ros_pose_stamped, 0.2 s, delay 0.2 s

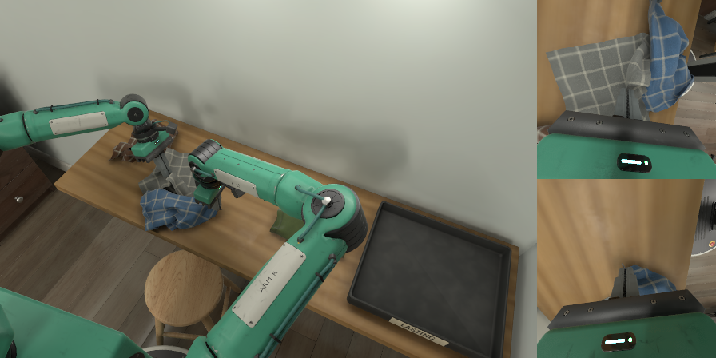R 576 -78 42, 0 1 -100, -99 12 0, 2. L 631 106 55, -19 -33 -92, -98 14 15, 2. Base. Camera 85 -393 927, 57 18 -80, 31 -95 0
right_pose: {position: {x: 0.5764, y: -0.0782, z: 0.0417}, orientation: {x: -0.665, y: 0.747, z: 0.003, w: 0.004}}
right_gripper: {position: 0.0025}
left_pose: {position: {x: 0.6310, y: 0.1056, z: 0.0550}, orientation: {x: 0.653, y: -0.731, z: 0.061, w: 0.186}}
left_gripper: {position: 0.0020}
base: {forward: 0.0000, left: 0.0000, turn_left: 0.000}

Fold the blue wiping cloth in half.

right_pose: {position: {x: 0.5891, y: -0.0799, z: 0.0390}, orientation: {x: -0.673, y: 0.740, z: -0.003, w: 0.000}}
right_gripper: {position: 0.0003}
left_pose: {position: {x: 0.6448, y: 0.1018, z: 0.0549}, orientation: {x: 0.652, y: -0.729, z: 0.066, w: 0.199}}
left_gripper: {position: 0.0000}
base: {forward: 0.0000, left: 0.0001, turn_left: 0.000}
